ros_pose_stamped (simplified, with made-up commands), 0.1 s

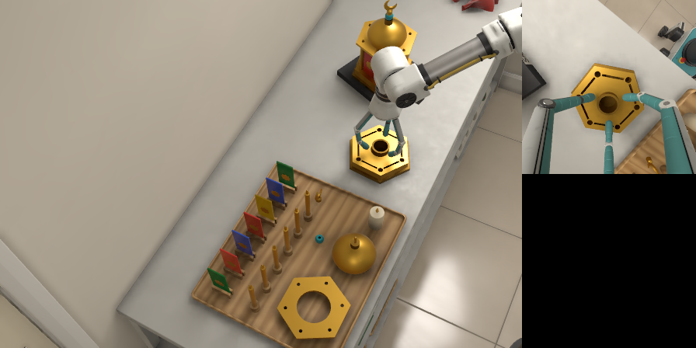R 477 -453 907, 0 0 -100, 0 100 0, 61, tips 0 -38 200, 32 19 199, -32 19 200. Base. Camera 268 535 2274, 28 -48 -83, -91 -40 -8
pose: {position: {x: 0.4767, y: -0.4530, z: 0.9075}, orientation: {x: -0.002, y: -1.000, z: -0.001, w: 0.001}}
gripper: {position: 0.0615}
thumb: {thumb_x: 0.0000, thumb_y: -0.0375, thumb_z: 0.1998}
index: {index_x: 0.0317, index_y: 0.0188, index_z: 0.1995}
middle: {middle_x: -0.0320, middle_y: 0.0185, middle_z: 0.1995}
base: {forward: 0.0000, left: 0.0000, turn_left: 0.000}

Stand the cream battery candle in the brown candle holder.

pose: {position: {x: 0.4698, y: -0.4274, z: 0.9373}, orientation: {x: -0.002, y: -1.000, z: -0.001, w: 0.001}}
gripper: {position: 0.0617}
index: {index_x: 0.0321, index_y: 0.0190, index_z: 0.1995}
middle: {middle_x: -0.0319, middle_y: 0.0189, middle_z: 0.1996}
